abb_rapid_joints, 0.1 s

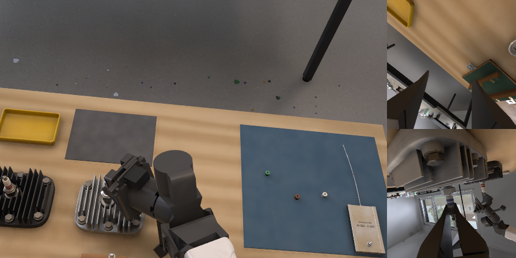R joints 28 -51 167 -1 61 -13, 245 -118 79, 47 80 -38, -86 50 0, 11. L joints -17 -17 123 48 72 15, 328 316 120, 49 -17 -85, -36 85 -38, 75. Camera -124 -212 832, 57 -5 -82, 9 -99 12
T_ROB_R: MoveAbsJ [27.8,-50.7,167.0,-0.5,60.7,-13.3], vmax, fine, tool0;
T_ROB_R: g_MoveTo 10.9;
T_ROB_L: MoveAbsJ [-17.2,-16.7,122.6,47.8,72.0,14.7], vmax, fine, tool0;
T_ROB_L: g_MoveTo 75.0;

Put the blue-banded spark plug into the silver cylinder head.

T_ROB_R: MoveAbsJ [27.8,-50.3,167.0,-0.5,60.7,-13.3], vmax, fine, tool0;
T_ROB_R: g_MoveTo 29.9;
